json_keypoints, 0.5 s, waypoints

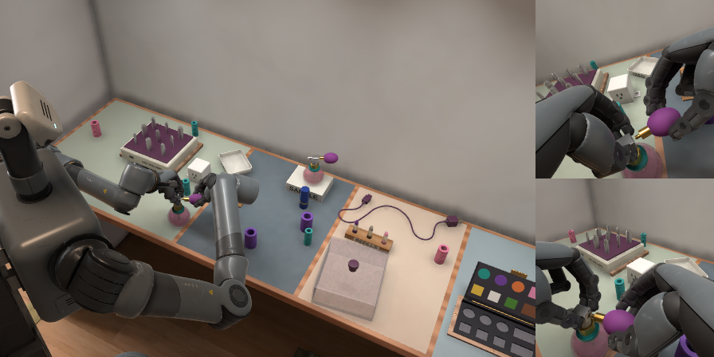R 480 139 106, -52 37 -77, 58 82 0, 25, tips 17 25 124, 25 67 125, 6 66 124, -14 43 57. L 426 175 106, 22 -15 -96, -66 -75 -3, 11, tips 17 -35 123, 25 -64 124, 6 -62 125, -14 -43 56. Base. Camera -27 -863 1230, 44 58 -68, 81 -59 3
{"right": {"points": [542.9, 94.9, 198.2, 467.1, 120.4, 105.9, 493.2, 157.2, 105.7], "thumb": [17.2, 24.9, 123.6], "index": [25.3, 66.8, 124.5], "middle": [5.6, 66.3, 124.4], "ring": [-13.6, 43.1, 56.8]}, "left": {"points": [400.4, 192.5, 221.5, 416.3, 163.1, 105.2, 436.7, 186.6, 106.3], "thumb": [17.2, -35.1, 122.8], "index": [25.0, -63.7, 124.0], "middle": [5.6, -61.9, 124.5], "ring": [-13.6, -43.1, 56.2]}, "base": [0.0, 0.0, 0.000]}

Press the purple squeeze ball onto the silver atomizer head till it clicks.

{"right": {"points": [535.2, 101.0, 198.0, 463.8, 132.4, 105.6, 481.3, 157.2, 105.4], "thumb": [22.0, 59.8, 110.4], "index": [24.3, 48.9, 118.8], "middle": [5.6, 50.4, 118.2], "ring": [-13.5, 43.2, 56.8]}, "left": {"points": [400.0, 192.6, 222.2, 419.6, 167.4, 106.1, 432.7, 182.4, 106.8], "thumb": [22.4, -71.0, 104.2], "index": [23.9, -45.4, 117.2], "middle": [5.6, -41.8, 114.9], "ring": [-13.5, -43.2, 56.2]}}
